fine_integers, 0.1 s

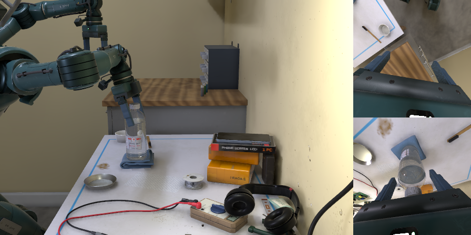R 349 -407 150, 16 -26 -95, 87 50 0, 88. L 481 -1 317, 0 0 -100, 0 100 0, 110. Camera -402 -1336 456, 69 68 -25, 70 -71 -1
34940,-40667,15042,14338,24762,-2212,8753,48066,-104,31656,8,-31414,-2,11000

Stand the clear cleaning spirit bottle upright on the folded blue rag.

34522,-39956,18242,14339,24767,-2223,8753,48058,-104,31662,7,-31416,-1,11000
